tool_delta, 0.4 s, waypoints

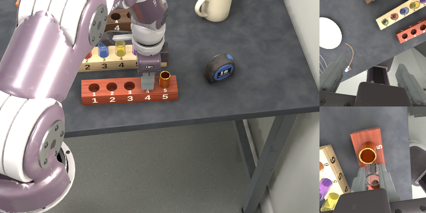R 5 994 771, 0 100 1, 9 1 -100, 24. L -255 748 821, 0 100 0, 84 0 -54, 94. Camera 1051, 3 82 57, 100 -3 0

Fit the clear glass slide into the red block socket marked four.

R500500502500500500522 L500500500
